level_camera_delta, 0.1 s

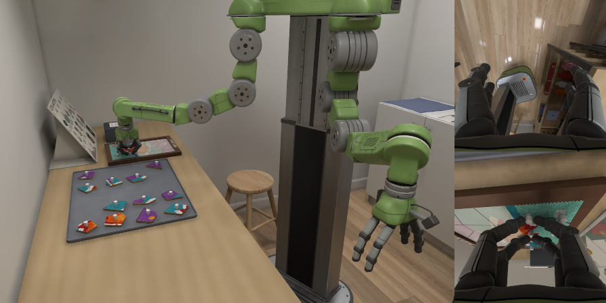R -443 557 1460, -14 87 48, -95 2 -30, 12, tips 18 -15 147, 18 13 147, -18 10 145, -18 -8 145. L 355 504 654, 0 100 0, -91 0 -41, 126, tips 18 74 147, 18 -74 147, -18 -74 147, -18 74 147. Base. Camera 601, 0 37 93, 100 1 0

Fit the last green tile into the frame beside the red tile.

R500501501500500500506t500498500i500503500m500502500r500496500 L500500500 B500500500
